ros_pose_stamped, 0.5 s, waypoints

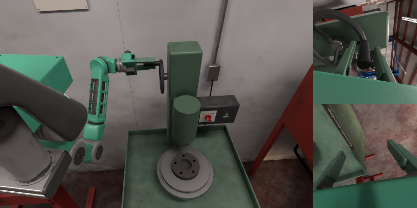R 403 14 181, 0 0 -100, 0 -100 0, 104. L 269 638 584, 99 17 0, 7 -42 91, 40. Base. Camera 383 -106 1034, -11 72 -68, 99 12 -3
right_pose: {position: {x: 0.4032, y: 0.0142, z: 0.1813}, orientation: {x: 1.000, y: 0.001, z: 0.001, w: 0.000}}
right_gripper: {position: 0.1040}
left_pose: {position: {x: 0.2694, y: 0.6383, z: 0.5844}, orientation: {x: 0.562, y: 0.429, z: 0.626, w: 0.328}}
left_gripper: {position: 0.0401}
base: {forward: 0.0000, left: 0.0000, turn_left: 0.000}

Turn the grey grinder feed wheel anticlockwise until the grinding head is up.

right_pose: {position: {x: 0.4032, y: 0.0142, z: 0.1816}, orientation: {x: 1.000, y: 0.001, z: 0.001, w: 0.000}}
left_pose: {position: {x: 0.2695, y: 0.6383, z: 0.5842}, orientation: {x: 0.562, y: 0.428, z: 0.627, w: 0.328}}
left_gripper: {position: 0.0001}
base: {forward: 0.0000, left: 0.0001, turn_left: 0.000}
